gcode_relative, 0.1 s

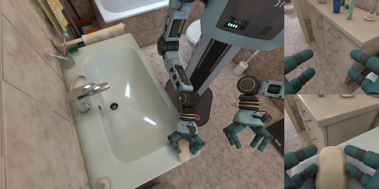R 542 -43 21, 86 25 -45, 28 -96 0, 39, tips 19 -29 115, 19 26 114, -19 31 115, -19 -31 115. L 465 135 113, 88 23 -41, 25 -97 1, 57, tips 19 37 119, 19 -37 119, -19 -37 119, -19 37 119. Camera 651 -191 651, -42 -15 -89, -35 94 1

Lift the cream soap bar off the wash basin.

T1 G91 G1 X-1.3 Y-0.4 Z1.0 A0.0 B0.0 C0.0 S53.7
T1 M100 (thumb) 0.0 -10.0 8.0
T1 M100 (index) 0.0 9.0 8.0
T1 M100 (middle) 0.0 10.0 9.0
T1 M100 (ring) 0.0 -10.0 9.0
T2 G91 G1 X0.0 Y0.0 Z0.0 A0.0 B0.0 C0.0 S56.9
